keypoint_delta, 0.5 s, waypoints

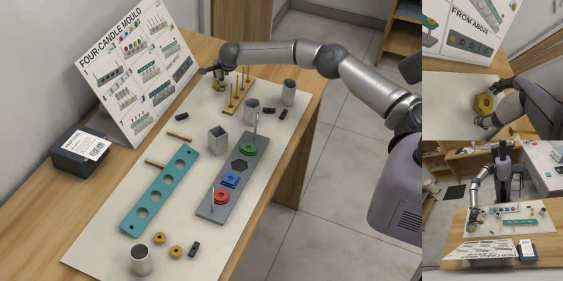R 28 1029 1250, 0 100 0, -17 0 98, 57, tips 12 4 104, 20 74 105, 5 74 105, -9 34 55. Base. Camera 1063, 0 72 69, 100 0 0

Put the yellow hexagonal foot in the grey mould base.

R500505500501500495499500504t500500500i500500500m500499500r500500500 B500500500
